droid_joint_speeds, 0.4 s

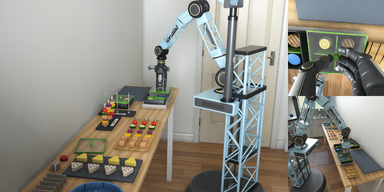R joints -20 21 -20 121 11 40 53, 597 32 969, 1 1 -100, 49 -87 0, 15, tips 0 -20 175, 30 14 177, 0 18 178, -30 15 177. Torso joints 477. Base. Camera -1099 2315 1688, 61 -75 -27, -77 -63 0

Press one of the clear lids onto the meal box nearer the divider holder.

[0.01, 0.05, 0.02, 0.01, 0.02, -0.05, -0.01, 1.00, 0.000, 0.000, 0.000, 0.000, 0.000, 0.000, 0.000, 0.000, 0.000, 0.000, 0.000, 0.000, -0.001, 0.000, 0.000, 0.000]
